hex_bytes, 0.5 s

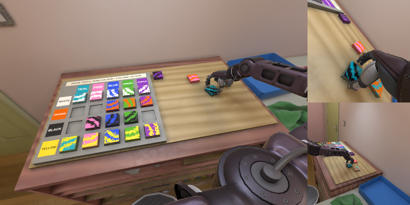R 289 456 483, 0 100 0, -44 0 90, 61, tips 13 2 105, 20 76 105, 5 76 105, -8 34 55, -18 33 50. Base. Head -31 50. Camera 1375, 0 76 65, 100 0 0

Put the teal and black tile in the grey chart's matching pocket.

80480884B8008008006AE7FE8917FF800776800800769800800800800800800800800800800800800
